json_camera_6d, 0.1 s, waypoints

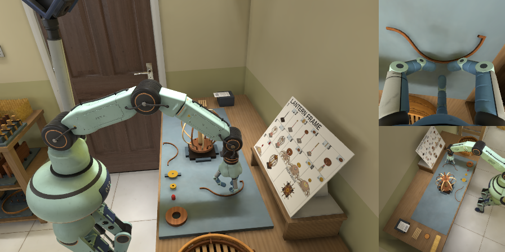R 170 262 1070, 4 85 53, 97 11 -24, 26, tips 0 -21 132, 18 10 133, -18 11 132. Base. Camera 851, -5 -85 -52
{"arm": {"position": [0.170, 0.262, 1.070], "rotation": [0.256, -0.523, 0.813, 0.966, 0.107, -0.235], "gripper": 0.026, "thumb": [0.000, -0.021, 0.132], "index": [0.018, 0.010, 0.133], "middle": [-0.018, 0.011, 0.132]}, "base": [0.000, 0.000, 0.000]}

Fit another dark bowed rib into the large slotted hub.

{"arm": {"position": [0.173, 0.266, 1.072], "rotation": [0.267, -0.518, 0.813, 0.963, 0.102, -0.251], "gripper": 0.026, "thumb": [0.000, -0.021, 0.132], "index": [0.018, 0.010, 0.132], "middle": [-0.018, 0.011, 0.132]}, "base": [0.000, 0.000, 0.000]}
